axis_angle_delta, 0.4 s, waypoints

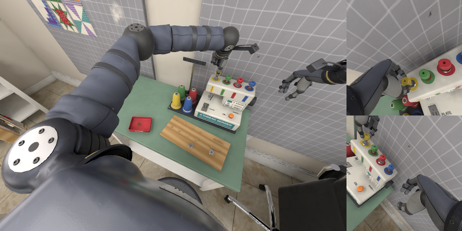R 666 -180 286, -1 0 -100, 91 40 -1, 28, tips 15 25 125, 24 68 125, 6 68 125, -10 40 66, -21 39 60. L 713 120 256, 0 0 -100, -98 -21 0, 11, tips 15 -29 124, 16 -65 126, 7 -45 63, -10 -43 56, -22 -42 51. Base. Head 32 54. Camera 112 38 628, 50 30 -81, 52 -85 0

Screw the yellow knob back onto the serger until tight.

right gripper: 2.8; thumb: 0.0 -0.1 0.0; index: 0.0 0.0 0.0; middle: 0.0 0.0 0.0; ring: 0.0 0.0 -0.1; little: 0.1 0.0 -0.1
left position: 0.1 0.0 -0.6; rotation: 0.00 0.00 -1.00 19.1; gripper: 0.0; thumb: 0.2 -1.3 -0.3; index: 0.2 1.5 -0.4; middle: 0.0 0.0 0.0; ring: 0.0 0.0 0.0; little: 0.0 0.0 0.0
base: 0.0 0.0 0.0
head: -0.1 -0.1
